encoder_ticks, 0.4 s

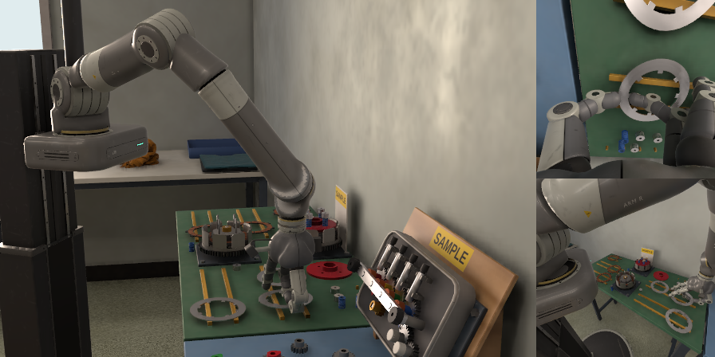R joints 30 66 25 86 -48 44 -122, 646 -121 21, -1 3 -100, -53 85 3, 12, tips 0 -20 157, 30 113 166, 0 15 161, -30 114 166. Torso joints 930. Base. Camera 1012 -1365 594, -31 93 -22, 95 32 -1
2387,2798,2332,3022,1505,2548,665,12,0,-20,157,30,113,166,0,15,161,-30,114,166,930,0,0,2048

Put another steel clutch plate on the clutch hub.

2392,2742,2342,3075,1514,2552,682,0,0,-17,156,30,113,167,0,10,158,-30,114,166,930,0,0,2048
